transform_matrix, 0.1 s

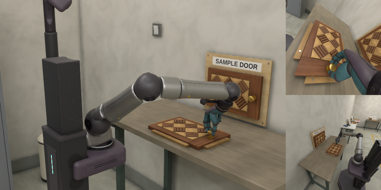R 460 -291 852, -1 -1 -100, 39 92 -1, 23, tips 15 29 124, 23 66 125, 6 66 125, -10 40 61, -21 39 56. Base. Camera -619 -1151 1377, 61 75 -26, 78 -63 0
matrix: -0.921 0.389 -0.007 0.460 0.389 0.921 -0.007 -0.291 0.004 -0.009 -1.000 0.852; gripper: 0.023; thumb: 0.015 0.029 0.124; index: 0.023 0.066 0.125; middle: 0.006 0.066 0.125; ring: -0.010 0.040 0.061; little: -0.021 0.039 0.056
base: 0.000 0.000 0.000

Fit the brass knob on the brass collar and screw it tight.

matrix: -0.535 0.845 -0.005 0.460 0.845 0.535 -0.002 -0.291 0.001 -0.005 -1.000 0.853; gripper: 0.008; thumb: 0.016 0.041 0.120; index: 0.022 0.062 0.123; middle: 0.006 0.061 0.123; ring: -0.009 0.040 0.059; little: -0.021 0.040 0.054
